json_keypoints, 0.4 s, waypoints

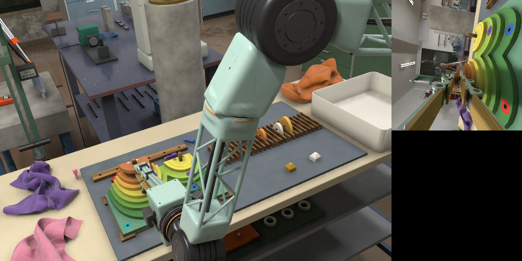R 821 518 116, 92 -38 -8, -7 3 -100, 19. Camera 117 1029 751, 59 -62 -52, -75 -65 -9
{"arm": {"points": [710.5, 563.8, 125.0, 822.5, 517.6, 135.4, 819.8, 518.8, 96.4]}}

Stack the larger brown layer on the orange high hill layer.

{"arm": {"points": [709.1, 563.5, 140.0, 821.5, 517.2, 137.2, 814.9, 520.2, 98.4]}}
